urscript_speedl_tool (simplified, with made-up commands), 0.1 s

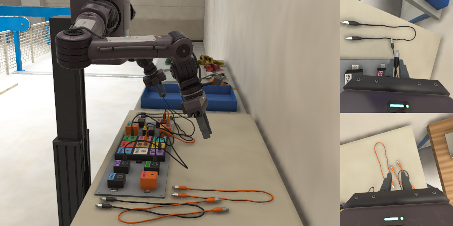R 121 419 1118, 36 93 -8, -23 0 -97, 25. L -27 524 1958, 44 88 19, 90 -45 0, 14. Base. Camera 670, 1 31 95, 100 -2 0

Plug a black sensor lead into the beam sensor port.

right: speedl(in_tool([0.000, 0.000, 0.000, 0.00, 0.00, 0.00]), a=5)
right: rq_move(196)
left: speedl(in_tool([-0.053, -0.047, -0.045, 0.14, -0.90, 0.43]), a=5)
left: rq_move(254)
set_base([0.000, 0.000, 0.00])
